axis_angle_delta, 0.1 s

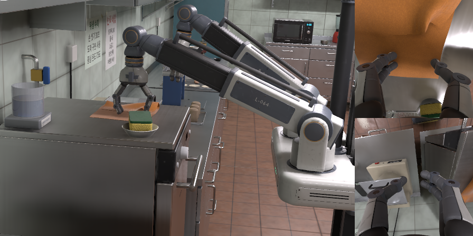R 530 -266 1252, 12 -1 -99, 8 100 0, 28, tips 0 -23 146, 12 22 147, -12 22 147. L 631 74 1194, 1 0 -100, -100 5 0, 70, tips 0 44 145, 12 -43 147, -12 -43 147. Camera 293 1806 1632, 11 -96 -25, -99 -12 4

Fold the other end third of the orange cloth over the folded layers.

right position: 0.0 0.0 0.0; gripper: 2.8; thumb: 0.0 -0.1 0.0; index: 0.0 0.0 0.0; middle: 0.0 0.0 0.0
left position: 0.0 0.0 -0.3; gripper: 7.1; thumb: 0.0 0.1 0.0; index: 0.0 0.0 0.0; middle: 0.0 0.0 0.0
